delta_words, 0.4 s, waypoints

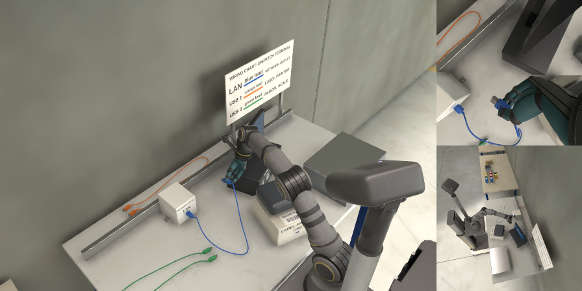R -7 1051 1048, -62 63 -48, 43 78 46, 8, tips 13 25 104, 17 47 105, 4 46 105. Base. Camera 1219, -3 64 77, 100 4 0

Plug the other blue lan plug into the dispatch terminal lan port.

R left 1 near 1 close 8t502513496i499491497m500496498 B500497500
